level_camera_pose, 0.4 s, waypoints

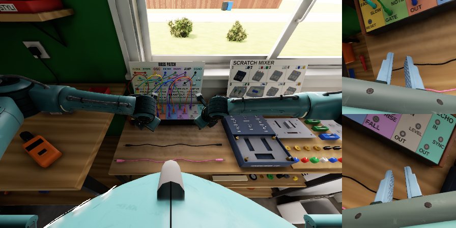R 146 450 380, -5 89 45, 77 -26 59, 21. L -119 424 346, -20 88 42, 83 38 -41, 21. Base. Head 0 46. Camera 559, 0 72 70, 100 0 0
R536613345495589545577474559021 L470606336480588542583538459021 B500500500 E500500

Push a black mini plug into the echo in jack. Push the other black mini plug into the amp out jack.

R546616338518596523552471580021 L461612332466591522558539428021
